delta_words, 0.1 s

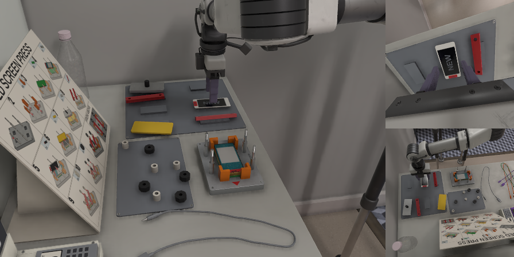R 51 475 859, 0 100 0, 11 0 -99, 53. Base. Camera 1268, 0 57 82, 100 0 0

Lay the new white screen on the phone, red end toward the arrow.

R down 3 B500500500
